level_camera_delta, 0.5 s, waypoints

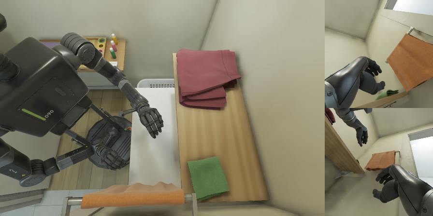R -174 804 39, 84 2 -54, 3 -100 0, 25, tips 15 27 124, 21 67 125, 4 68 125, -13 68 122, -28 70 110. L -20 589 135, 46 2 -89, -1 100 2, 26, tips 15 -27 124, 21 -68 125, 4 -68 125, -12 -68 122, -28 -71 109. Base. Camera 987, 2 92 39, 100 -3 0

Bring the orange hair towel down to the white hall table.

R490415519447517465501t500499500i500499500m500499500r500500500l500500500 L506568486444497470499t500501500i500501500m500502500r500500500l500500500 B500500500
